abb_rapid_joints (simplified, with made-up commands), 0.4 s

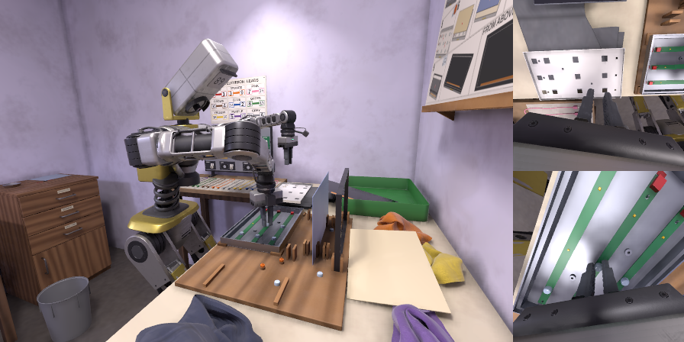R joints 96 6 -113 105 -90 67 149, 332 30 33, 0 1 -100, 78 62 0, 14. L joints 130 78 -119 115 101 -97 15, 358 360 203, 0 0 -100, -36 -93 0, 18. Torso joints 360. Base. Camera 550 -805 401, -28 94 -20, 96 28 -4
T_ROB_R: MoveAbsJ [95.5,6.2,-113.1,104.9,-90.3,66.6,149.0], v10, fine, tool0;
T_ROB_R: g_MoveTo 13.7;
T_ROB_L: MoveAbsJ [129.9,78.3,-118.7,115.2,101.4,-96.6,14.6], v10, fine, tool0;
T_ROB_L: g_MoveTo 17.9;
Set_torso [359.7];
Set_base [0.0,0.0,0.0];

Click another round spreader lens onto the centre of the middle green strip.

T_ROB_R: MoveAbsJ [95.5,6.1,-113.1,104.7,-90.2,66.7,149.0], v10, fine, tool0;
T_ROB_R: g_MoveTo 24.7;
